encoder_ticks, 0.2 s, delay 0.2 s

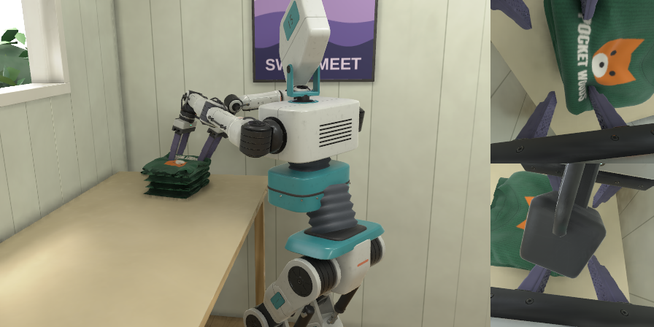R joints 101 17 -96 88 -97 63 -133, 570 37 912, 39 30 -87, 48 -87 -9, 62. L joints 99 -12 -110 15 95 -86 -126, 686 102 909, 24 23 -94, -48 88 9, 62. Torso joints 269. Base. Camera -963 1209 1379, 72 -65 -25, -68 -73 -2
3192,2246,955,3047,947,2764,533,62,3170,1912,792,2220,3132,1073,615,62,269,0,0,2048

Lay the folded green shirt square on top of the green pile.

3191,2255,955,3045,949,2764,521,62,3168,1906,793,2208,3133,1074,609,62,269,0,0,2048
